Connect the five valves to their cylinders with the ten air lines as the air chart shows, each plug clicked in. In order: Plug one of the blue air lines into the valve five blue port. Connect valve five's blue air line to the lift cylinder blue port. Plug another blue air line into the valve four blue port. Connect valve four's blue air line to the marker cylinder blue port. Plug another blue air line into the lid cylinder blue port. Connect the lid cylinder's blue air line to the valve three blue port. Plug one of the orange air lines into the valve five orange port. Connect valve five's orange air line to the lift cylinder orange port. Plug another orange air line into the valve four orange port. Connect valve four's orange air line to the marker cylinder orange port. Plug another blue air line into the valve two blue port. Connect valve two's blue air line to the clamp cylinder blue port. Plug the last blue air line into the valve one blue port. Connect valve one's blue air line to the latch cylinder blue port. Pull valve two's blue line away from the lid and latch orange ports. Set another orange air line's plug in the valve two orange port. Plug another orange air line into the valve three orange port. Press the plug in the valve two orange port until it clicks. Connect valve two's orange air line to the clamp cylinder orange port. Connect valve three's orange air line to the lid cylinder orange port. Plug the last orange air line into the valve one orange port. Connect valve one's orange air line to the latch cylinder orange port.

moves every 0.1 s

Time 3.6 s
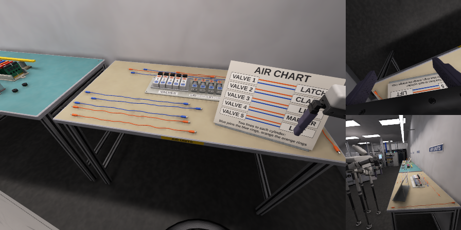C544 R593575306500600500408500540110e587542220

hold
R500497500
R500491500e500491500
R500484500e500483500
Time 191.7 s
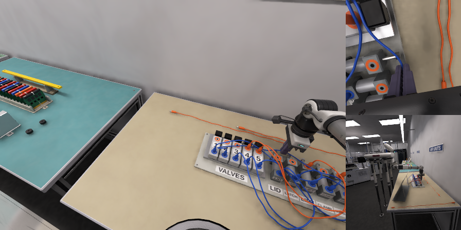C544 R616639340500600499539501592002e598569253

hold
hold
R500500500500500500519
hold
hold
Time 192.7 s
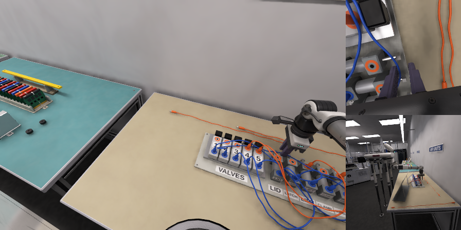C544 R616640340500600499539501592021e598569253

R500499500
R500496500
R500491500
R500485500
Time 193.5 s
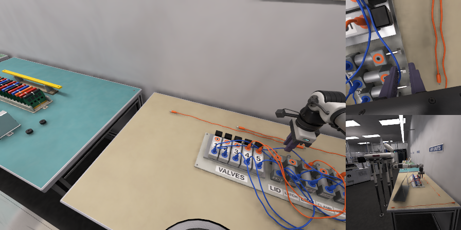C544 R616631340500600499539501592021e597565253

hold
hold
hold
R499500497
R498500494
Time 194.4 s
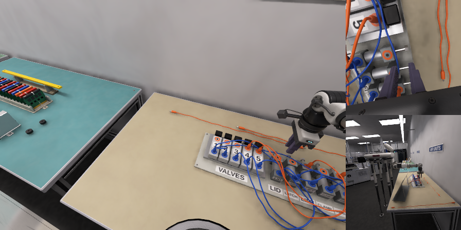C544 R614628336500600499539501592021e597563248

R495479499
R495480502
R497486502
hold
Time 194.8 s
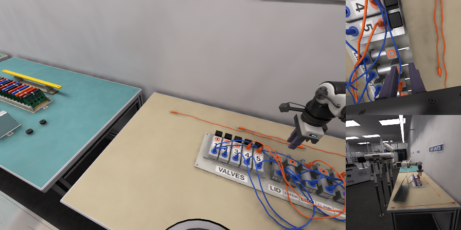C544 R613621336500600499539501592021e596559248

hold
hold
R500488500502500504500
R500473500504500509500
R500455498507500517500
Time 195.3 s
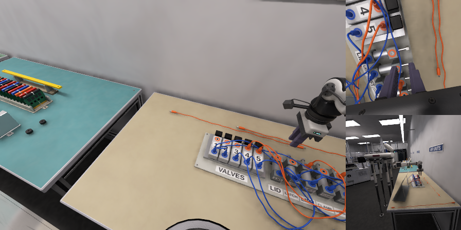C544 R612616336495600502539501592021e596558247

R497444497510500526500
R493438496513500533500
R487437497515499536500
R477440500515499536500
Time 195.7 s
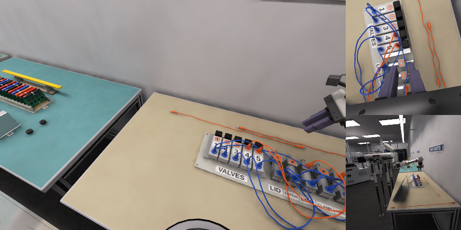C544 R610592335456588518538501592021e597561246

R467445506513499532500
R456459516507498520500
R448472526503498509500
R443488534e499495514
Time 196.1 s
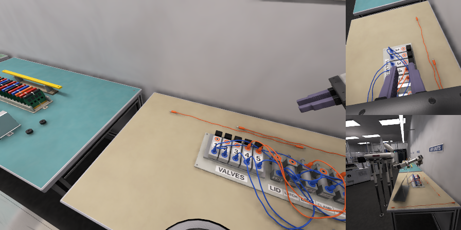C544 R594575341432568526536501593021e597564248

R445499538e498494517
R447509540e498498522
R449515542
R450520543500499500500
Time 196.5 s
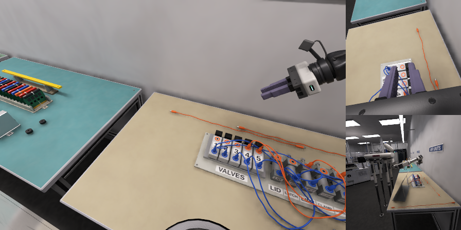C544 R572576356431568526536501593021e596563257

R452524543
R454527542500500501500
R455530541501500501500
R456533541501500501500
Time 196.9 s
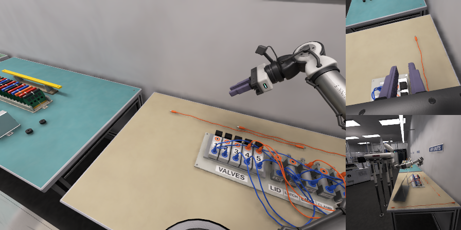C544 R554586373430567525535501594021e594568271

R457535541501500501500e489513535
R459537539
R460539538501500501500
R461542537
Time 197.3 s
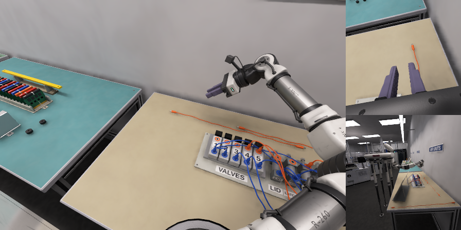C544 R537601389429566525534501594021e589574285

R462545535
R464548532500501501500
R465551529
R468553525501501501500
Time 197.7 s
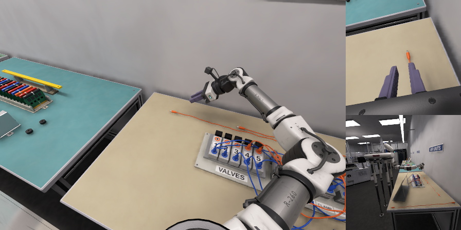C544 R522619402428565525534502594021e581583298

R470553520
R477545513
R483534508
R492519504
